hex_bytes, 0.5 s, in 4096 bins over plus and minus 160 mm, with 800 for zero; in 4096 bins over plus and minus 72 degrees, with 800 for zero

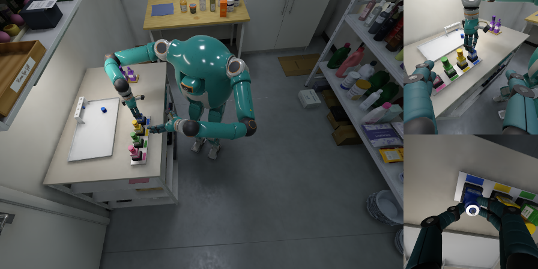R -449 916 727, 1 100 0, 37 0 -93, 19, tips 0 -17 144, 12 18 146, -12 19 146. L -246 776 563, -71 47 53, 63 8 77, 126, tips 0 75 145, 12 -74 147, -12 -74 147. Base. Camera 1874, -4 85 52, 100 5 0

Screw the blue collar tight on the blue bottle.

8018028007FA7FFA2FF86800800800800800800800800800800800800800800800000800800800800800800800800800800800800
